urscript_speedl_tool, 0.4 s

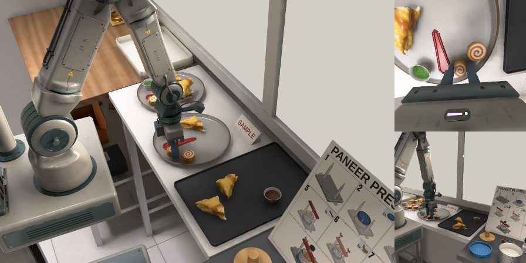R -112 885 942, 0 100 0, 30 0 -95, 30. Base. Camera 1768, -3 65 76, 100 5 0

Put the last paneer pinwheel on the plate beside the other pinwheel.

speedl(in_tool([0.000, 0.000, 0.000, 0.00, 0.00, 0.00]), a=5)
rq_move(144)
set_base([0.000, 0.000, 0.000])
